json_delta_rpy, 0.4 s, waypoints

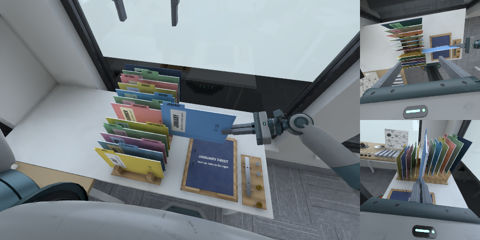R 498 -106 260, -2 91 -42, 100 0 -5, 4. L 538 182 657, 0 0 -100, 0 -100 0, 128. Base. Head 12 54. Camera 127 14 819, 57 12 -82, 20 -98 0

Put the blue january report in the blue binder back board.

{"right": {"position": {"x": -19.4, "y": -74.1, "z": -13.8}, "rotation": {"roll": 7.4, "pitch": 8.0, "yaw": -7.4}, "grip": 0.00}, "left": {"position": {"x": -0.2, "y": -0.5, "z": 0.1}, "rotation": {"roll": 0.1, "pitch": -0.1, "yaw": 0.0}}, "base": {"forward": 0.2, "left": -0.1, "turn_left": 0.0}}
